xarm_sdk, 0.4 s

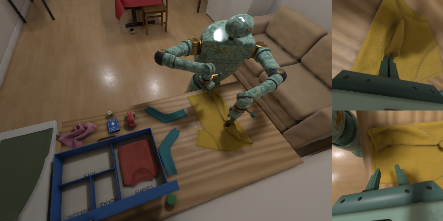R 449 -138 880, -8 24 -97, 87 49 5, 40. L 654 23 825, 15 4 -99, 63 -78 7, 3. Base. Camera 1145 -422 1677, -54 1 -84, -4 100 4
right.set_servo_cartesian([449.0, -138.5, 880.2, 176.8, -14.4, 120.0])
right.set_gripper_position(311)
left.set_servo_cartesian([654.0, 22.6, 824.9, 176.0, -8.2, 39.5])
left.set_gripper_position(20)
base.move(0.0, 0.0, 0.0)

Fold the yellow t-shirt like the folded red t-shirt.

right.set_servo_cartesian([449.0, -138.6, 880.2, 176.8, -14.4, 120.0])
left.set_servo_cartesian([647.0, 42.6, 853.2, 178.0, -5.7, 35.2])
left.set_gripper_position(6)
base.move(0.0, 0.2, 0.0)
